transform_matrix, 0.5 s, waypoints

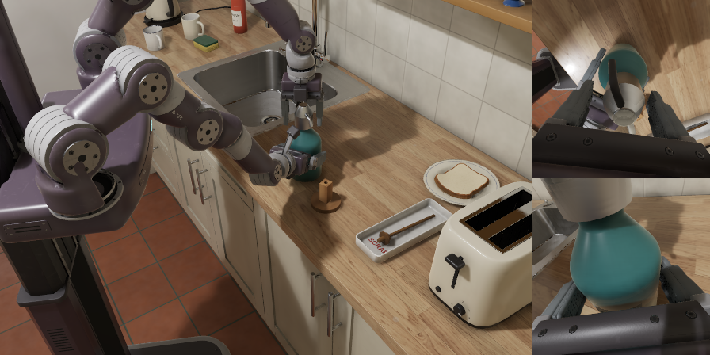R 515 217 72, 54 76 -36, 81 -59 -1, 94. L 510 211 182, 0 0 -100, 97 -25 0, 75. Base. Camera 342 -906 907, 4 78 -63, 99 -11 -6
right matrix: 0.215 0.810 0.545 0.515 0.286 -0.586 0.758 0.217 0.934 -0.007 -0.358 0.072; gripper: 0.094
left matrix: 0.248 0.969 0.002 0.510 0.969 -0.248 0.000 0.211 0.000 0.002 -1.000 0.182; gripper: 0.075
base: 0.000 0.000 0.000

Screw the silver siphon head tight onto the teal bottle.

right matrix: 0.222 0.813 0.539 0.489 0.293 -0.583 0.758 0.182 0.930 -0.010 -0.367 0.088
left matrix: 0.250 0.968 0.023 0.504 0.968 -0.250 0.000 0.211 0.006 0.022 -1.000 0.252; gripper: 0.080
